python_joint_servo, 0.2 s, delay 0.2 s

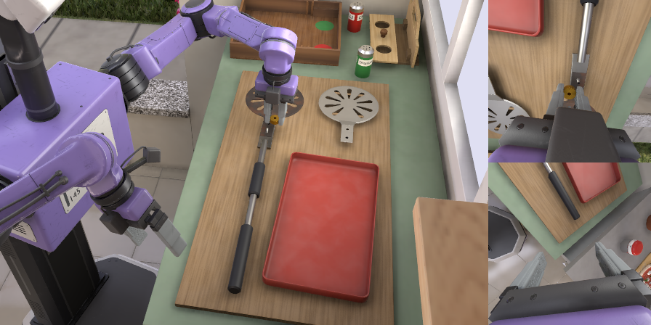R joints 153 56 66 127 86 95 -45, 408 -158 185, 41 11 -90, 90 -16 40, 94. L joints 120 81 76 115 55 129 87, 421 368 63, 0 0 -100, -99 -15 0, 24. Torso joints 596. Camera 793 -631 969, -30 64 -71, 91 41 -1
right.servo_j([2.679, 0.982, 1.147, 2.210, 1.497, 1.664, -0.788])
right.gripper.move(0.094)
left.servo_j([2.099, 1.415, 1.332, 2.005, 0.955, 2.253, 1.514])
left.gripper.move(0.024)
torso.move(0.596)

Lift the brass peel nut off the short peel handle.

right.servo_j([2.674, 0.986, 1.143, 2.220, 1.492, 1.656, -0.779])
left.servo_j([2.013, 1.406, 1.401, 1.952, 0.931, 2.247, 0.557])
left.gripper.move(0.000)
torso.move(0.600)
